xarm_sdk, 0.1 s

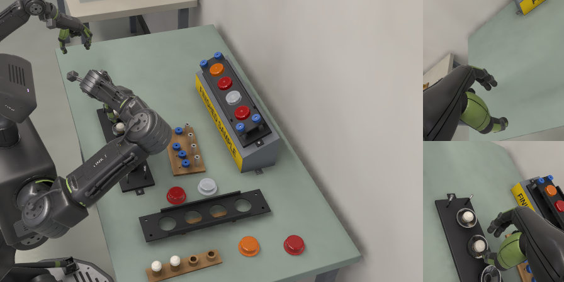R 371 117 103, 1 -1 -100, 88 47 0, 32, tips 15 23 124, 24 70 125, 6 71 125, -10 41 61, -22 40 55. L 370 474 133, 1 1 -100, -100 4 -1, 62, tips 15 -8 124, 24 -85 125, 7 -85 125, -10 -40 66, -21 -39 60. Base. Camera -95 -1113 1261, 40 60 -70, 86 -51 5
right.set_servo_cartesian([371.1, 116.8, 103.5, 180.0, 0.7, 118.3])
right.set_gripper_position(285)
right.move_thumb(14.6, 23.1, 124.0)
right.move_index(24.2, 70.1, 125.1)
right.move_middle(6.2, 70.6, 125.0)
right.move_ring(-10.3, 41.1, 60.5)
right.move_little(-22.0, 40.1, 54.9)
left.set_servo_cartesian([370.5, 474.4, 133.3, -179.5, 0.4, -92.6])
left.set_gripper_position(550)
left.move_thumb(14.5, -8.1, 124.3)
left.move_index(23.8, -85.2, 125.5)
left.move_middle(6.6, -85.4, 125.1)
left.move_ring(-10.1, -40.5, 66.2)
left.move_little(-20.9, -39.5, 59.7)
base.move(0.0, 0.0, 0.0)

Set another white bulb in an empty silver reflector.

right.set_servo_cartesian([370.3, 117.1, 139.6, 180.1, 0.7, 118.3])
right.set_gripper_position(291)
right.move_thumb(14.8, 22.6, 124.0)
right.move_index(24.2, 70.3, 125.1)
right.move_middle(6.2, 70.8, 125.0)
right.move_ring(-10.4, 41.1, 63.5)
right.move_little(-22.0, 40.1, 57.8)
left.set_servo_cartesian([370.5, 474.5, 133.3, -179.5, 0.4, -92.6])
left.set_gripper_position(551)
left.move_thumb(14.6, -8.2, 124.4)
left.move_index(23.8, -85.6, 125.5)
left.move_middle(6.6, -86.0, 125.1)
left.move_little(-21.3, -39.5, 58.9)
base.move(0.0, 0.1, 0.0)
